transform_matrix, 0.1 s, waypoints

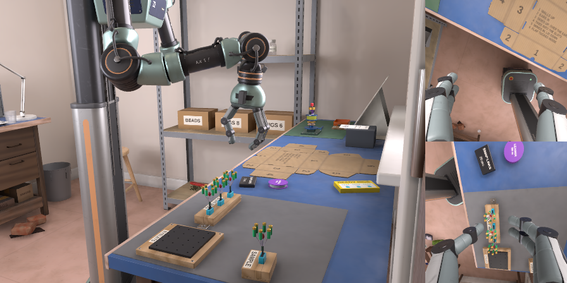R 393 -338 172, -12 5 -99, 91 -39 -13, 42, tips 0 -30 145, 12 29 147, -12 29 147. L 420 313 209, 0 0 -100, 0 -100 0, 126, tips 0 75 145, 12 -74 147, -12 -74 147. Base. Camera 383 -1301 389, -7 97 -22, 100 6 -3
right matrix: 0.391 0.913 -0.116 0.393 0.920 -0.388 0.050 -0.338 0.000 -0.126 -0.992 0.172; gripper: 0.042; thumb: 0.000 -0.030 0.145; index: 0.012 0.029 0.147; middle: -0.012 0.029 0.147
left matrix: 1.000 0.000 -0.002 0.420 0.000 -1.000 0.000 0.313 -0.002 0.000 -1.000 0.209; gripper: 0.126; thumb: 0.000 0.075 0.145; index: 0.012 -0.074 0.147; middle: -0.012 -0.074 0.147
base: 0.000 0.000 0.000

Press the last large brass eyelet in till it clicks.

done
